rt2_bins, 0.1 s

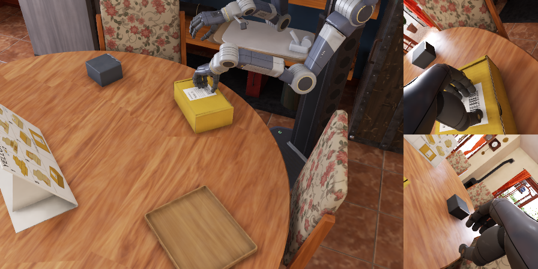R 437 -253 183, 43 -30 -85, 88 -7 47, 32, tips 15 23 124, 21 70 125, 4 71 125, -12 71 122, -28 74 109. L 516 -17 98, 1 0 -100, -18 98 -1, 32, tips 16 -23 124, 21 -70 125, 4 -70 125, -13 -71 122, -28 -73 109. Base. Camera 1171 1096 1038, -36 -64 -68, -88 48 2

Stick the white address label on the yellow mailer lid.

0 128 128 128 128 128 128 169 128 128 128 128 128 128 128 128 128 128 128 128 128 128 128 128 128 128 128 128 128 168 127 128 128 128 128 128 128 128 128 128 128 128 128 128 128 128 128 128
